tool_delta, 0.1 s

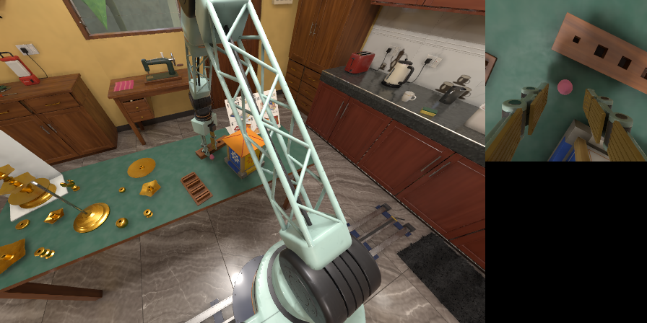R -205 721 746, 0 100 0, 49 0 87, 58. Camera 1585, 0 75 66, 100 0 0

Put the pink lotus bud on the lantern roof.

R500499525
